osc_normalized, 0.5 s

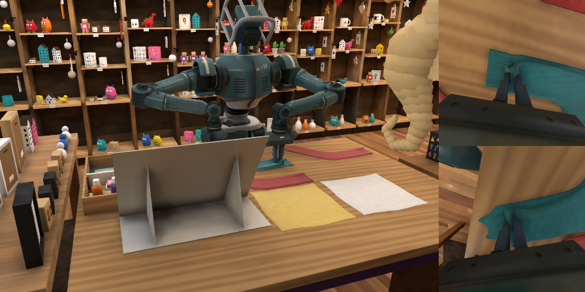R 278 -238 17, -1 -1 -100, 83 55 -1, 9. L 409 2 18, -1 -1 -100, -1 -100 1, 13. Base. Camera 1632 -662 560, -90 30 -33, 32 95 -1

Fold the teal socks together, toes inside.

[-0.071, -0.049, -0.005, -0.011, 0.004, 0.000, 0.21, 0.002, 0.086, 0.002, 0.000, 0.000, 0.000, 0.20, 0.000, 0.000, 0.000]
